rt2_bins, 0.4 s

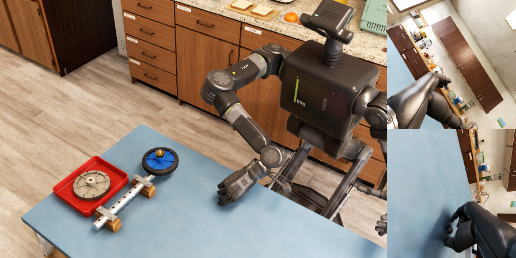R 528 -11 866, 6 -56 -83, 99 11 -1, 22, tips 15 22 124, 15 73 126, 6 44 74, -10 40 66, -22 39 60. L 429 382 1099, 72 -63 29, -61 -77 -17, 96, tips 15 12 123, 21 -106 124, 4 -106 125, -13 -107 122, -28 -104 102. Base. Camera 1192 518 1899, -53 -54 -66, -71 70 0

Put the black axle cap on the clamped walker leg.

0 128 127 128 127 127 128 210 128 131 128 128 124 128 128 128 128 128 128 128 128 128 128 128 128 128 128 128 128 0 128 128 128 128 128 128 128 128 128 128 128 128 128 128 128 128 128 128
